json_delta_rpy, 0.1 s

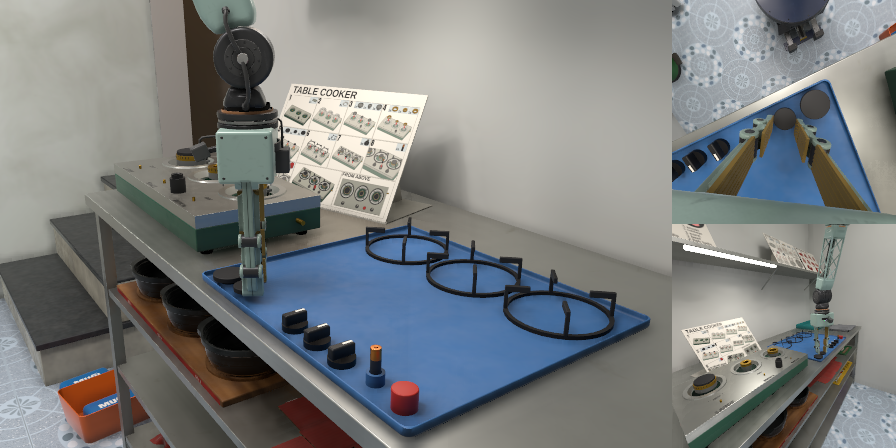R 623 -347 37, 0 0 -100, 55 84 0, 42. Base. Camera 191 -1209 427, 54 79 -30, 83 -56 0

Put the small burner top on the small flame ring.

{"arm": {"position": {"x": 0.2, "y": 0.3, "z": 5.3}, "grip": 0.19}}
